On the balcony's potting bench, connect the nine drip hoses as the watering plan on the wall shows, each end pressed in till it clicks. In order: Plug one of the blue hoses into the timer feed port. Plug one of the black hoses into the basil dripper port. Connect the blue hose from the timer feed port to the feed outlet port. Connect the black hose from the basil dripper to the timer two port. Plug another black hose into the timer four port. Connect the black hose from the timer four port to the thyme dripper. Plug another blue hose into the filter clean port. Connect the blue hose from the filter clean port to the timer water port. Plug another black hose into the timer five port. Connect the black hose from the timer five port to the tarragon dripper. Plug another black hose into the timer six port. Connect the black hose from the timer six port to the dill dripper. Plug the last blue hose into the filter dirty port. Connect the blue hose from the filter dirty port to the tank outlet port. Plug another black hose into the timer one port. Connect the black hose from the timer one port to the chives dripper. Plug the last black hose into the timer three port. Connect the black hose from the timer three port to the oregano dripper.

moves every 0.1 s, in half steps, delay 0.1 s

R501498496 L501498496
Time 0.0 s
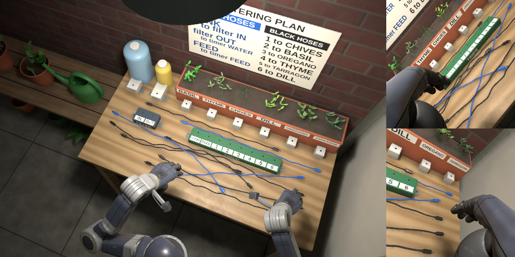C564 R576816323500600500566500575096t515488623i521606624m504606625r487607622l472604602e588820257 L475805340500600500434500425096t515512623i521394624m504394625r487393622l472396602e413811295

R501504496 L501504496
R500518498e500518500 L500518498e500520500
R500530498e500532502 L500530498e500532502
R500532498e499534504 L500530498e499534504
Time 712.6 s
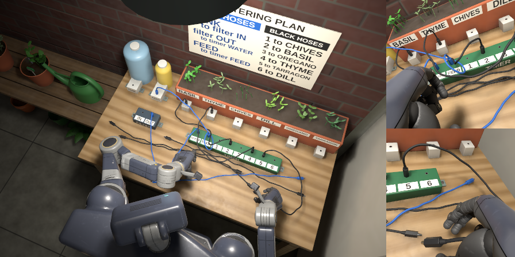C564 R567849340471592527585512550037t515521625i524572625m507572625r490540566l479539559e565843247 L496839367525597495479500402026t517482606i516425608m506456575r490460566l479461559e416822379

R542460502514496486500
R526474502510498489500
R510488502
hold
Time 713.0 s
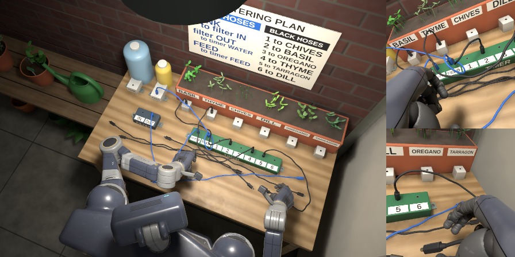C564 R576842342477591535584500554037t515521625i524572625m507572625r490540566l479539559e565842245 L496839367525597495479500402026t517482606i516425608m506456575r490460566l479461559e416822379

hold
hold
hold
L523488493494506497500t500493500i501508500
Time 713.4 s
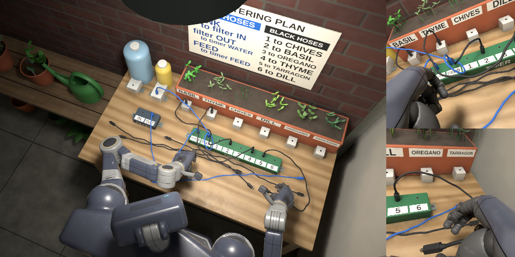C564 R576842342477591535584500554037t515521625i524572625m507572625r490540566l479539559e565842245 L496839367525597495479500402026t517482606i516425608m506456575r490460566l479461559e416822379

L553478486487514492500t500494501i500501500
L574478481483520489500t500498500i500502499m500500497r500499499l500499499
L584480478480522487500t501497500i501505500m500500499r500500501l500499500e546496503
L588484477480522487500t501494500i501505500r500500501
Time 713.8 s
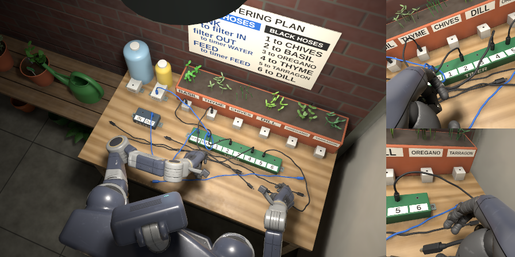C564 R576842342477591535584500554037t515521625i524572625m507572625r490540566l479539559e565842245 L509835364530594482468492406020t517477606i517428607m506456573r490460565l479461559e423822380

R498498498 L588490477480522487500t500497500i500505500l500500501
L590496477478524485500t500498500i500503500m500500501
L590500477478524485500t500499500e540508492
L590502477478522485500t500498500e542504492
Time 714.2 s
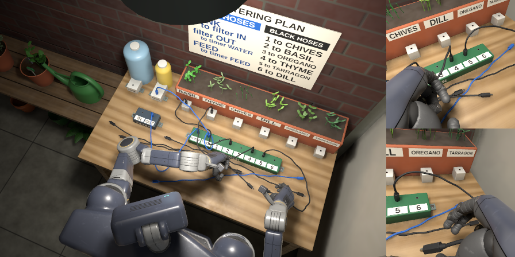C564 R576842342477591535584500554037t515521625i524572625m507572625r490540566l479539559e565842245 L530833358534586461450481415013t517473607i517434608m506456574r490460566l479461560e434823380

L590502477480522485500t500500499i500503499m500500499r500500499l500500499
L591504475480524485500t500499500i500501500m500501500r499500500l500501500
L591506475478522486500i500499500r499500500
L588512479478522486500m500500501r500500501
